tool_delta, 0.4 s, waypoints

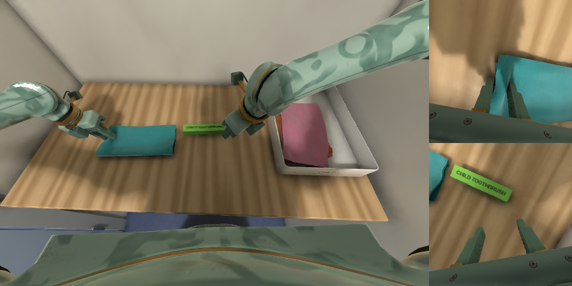R 59 381 269, -21 94 26, 77 0 64, 56. L -382 468 298, 24 97 9, 97 -24 0, 24. Base. Camera 485, 0 86 50, 100 0 0

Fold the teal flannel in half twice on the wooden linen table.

R500500500 L500506505489500499494 B500500500
